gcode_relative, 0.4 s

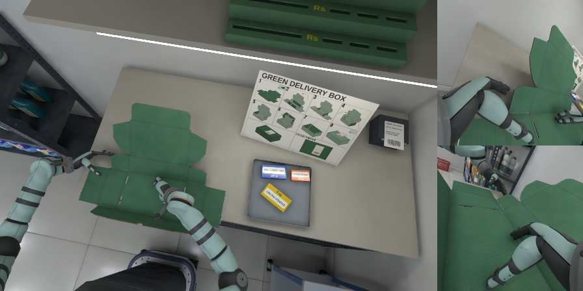R 500 -28 865, -15 25 -96, 77 63 4, 81, tips 13 -10 103, 18 89 104, 5 90 105. L 569 211 889, -14 -96 -24, -93 4 36, 81, tips 13 11 103, 18 -90 104, 4 -90 105. Base. Camera 384 -277 1861, 34 6 -94, 19 -98 1

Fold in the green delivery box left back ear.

T1 G91 G1 X-0.4 Y0.2 Z0.3
T2 G91 G1 X-0.2 Y-25.0 Z-1.0
